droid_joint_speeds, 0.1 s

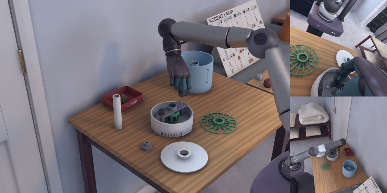R joints 25 53 53 53 -14 115 -134, 548 10 131, 1 0 -100, -90 44 0, 16, tips 15 32 124, 24 63 125, 6 63 125, -10 43 56, -22 41 51. Torso joints 487. Base. Camera -273 967 867, 63 -59 -52, -69 -72 -2

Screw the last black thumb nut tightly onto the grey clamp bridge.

[-0.02, -0.02, -0.06, 0.00, 0.04, -0.01, -0.03, 0.99, 0.000, 0.000, 0.000, 0.000, 0.000, 0.000, 0.000, 0.000, 0.000, 0.000, 0.000, 0.000, 0.000, 0.000, 0.000, 0.000, 0.000, 0.000, 0.00]
